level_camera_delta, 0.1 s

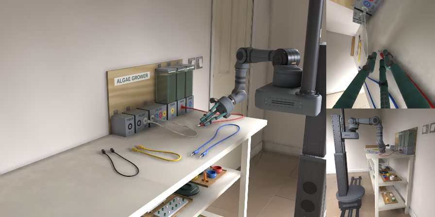R 223 531 1841, -76 43 -49, -29 45 85, 25. Base. Camera 1414, 0 24 97, 100 1 0

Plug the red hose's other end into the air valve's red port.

R499504500500500499501 B500500500
